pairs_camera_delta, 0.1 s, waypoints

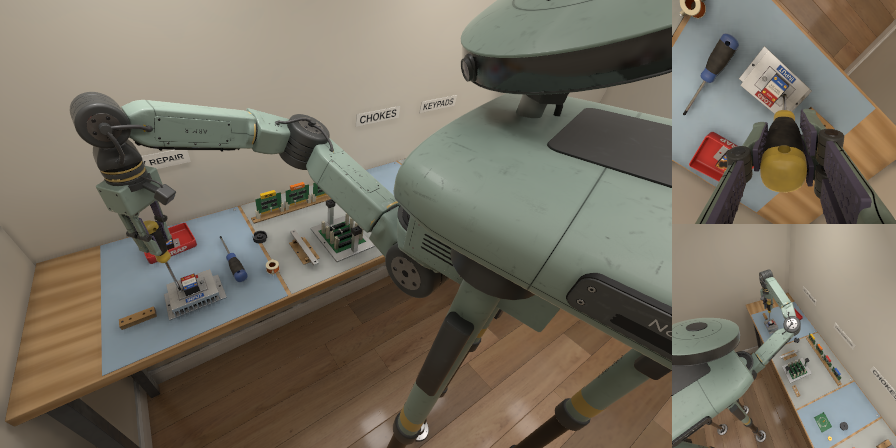R -365 30 627, -3 77 64, -31 60 -74, 31. Base. Camera 637, 3 -77 -64

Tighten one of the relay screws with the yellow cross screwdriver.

position x=+1 y=+1 z=+2 rotation rx=-1.1 ry=+30.7 rz=+25.7 grip=-31 | base forward=+0 left=+0 turn_left=+0.0
